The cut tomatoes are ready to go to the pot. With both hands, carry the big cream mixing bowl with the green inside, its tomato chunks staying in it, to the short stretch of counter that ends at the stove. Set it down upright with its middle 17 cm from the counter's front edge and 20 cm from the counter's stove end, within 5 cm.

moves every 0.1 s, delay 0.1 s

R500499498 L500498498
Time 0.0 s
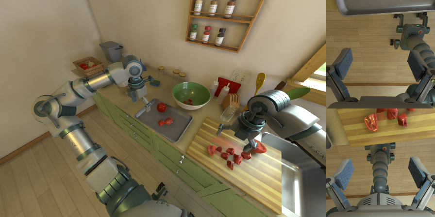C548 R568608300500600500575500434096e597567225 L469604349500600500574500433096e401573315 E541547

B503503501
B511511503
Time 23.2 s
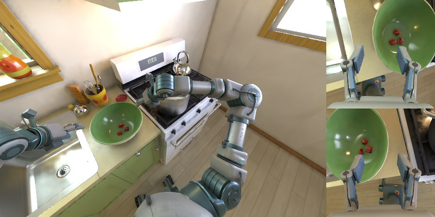C551 R474606345451580534583531546061e579577324 L403606306498580559583468546060e376571198 E470550

hold
hold
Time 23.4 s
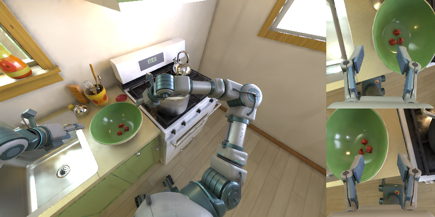C551 R474606345451580534583531546061e579577324 L403606306498580559583468546060e377571198 E470550

hold
hold
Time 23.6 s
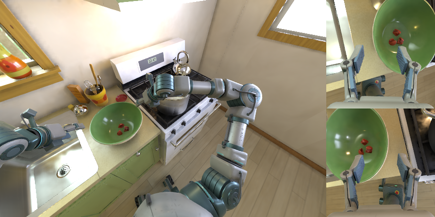C551 R474606344451580534583531546061e579577324 L403606306498580559583468546060e377571198 E470550

done
